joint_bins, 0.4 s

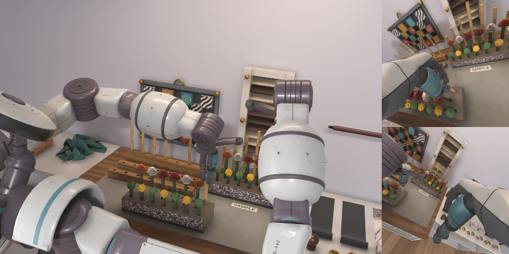R joints -33 83 115 107 95 -99 10, 488 -627 370, 0 0 -100, 100 0 0, 119, tips 21 -14 152, 30 130 154, 6 130 155. L joints 147 -17 -93 79 80 -101 118, 624 -385 182, -2 -4 -100, -91 -41 3, 1, tips 23 -47 152, 30 -68 149, 6 -69 148. Torso joints 284. Base. Camera -540 -725 860, 87 31 -38, 36 -93 5

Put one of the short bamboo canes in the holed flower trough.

128 128 128 128 128 128 128 255 128 128 128 128 128 128 128 128 128 128 128 128 128 128 128 128 19 129 131 128 128 127 128 129 127 128 128 128 128 128
